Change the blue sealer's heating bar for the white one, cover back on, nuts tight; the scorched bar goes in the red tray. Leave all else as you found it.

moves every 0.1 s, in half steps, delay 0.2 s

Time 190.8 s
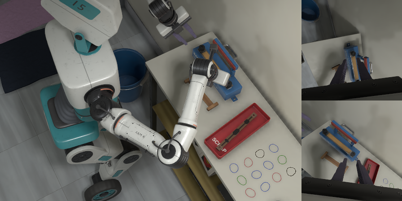C561 R557862472536587534584485448036e507826382 L530862522548587512577451540036e466815582

hold
hold
hold
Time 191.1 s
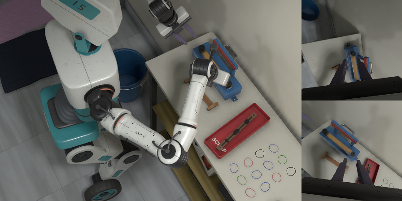C561 R557862472536587534584485448036e507826382 L530862522548587512577451540036e466815582

done
